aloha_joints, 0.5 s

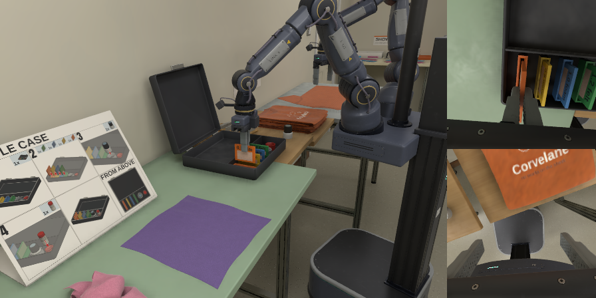R joints -44 19 -10 110 -15 64 42, 349 -49 223, 0 0 -100, 0 -100 0, 110. L joints 52 19 -12 94 -7 49 -41, 253 596 101, 0 0 -100, 30 -95 0, 5. Torso joints 568. Base. Camera -459 1364 514, 68 -63 -37, -69 -72 -4
[0.900, 0.337, -0.213, 1.646, -0.118, 0.856, -0.718, 0.04, -0.762, 0.339, -0.169, 1.913, -0.259, 1.110, 0.738, 1.00, 0.568, 0.000, 0.000, 0.000]

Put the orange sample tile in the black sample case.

[0.923, 0.417, -0.211, 1.674, -0.104, 0.736, -0.732, 0.20, -0.762, 0.338, -0.169, 1.915, -0.259, 1.109, 0.738, 1.00, 0.568, 0.000, 0.000, 0.000]
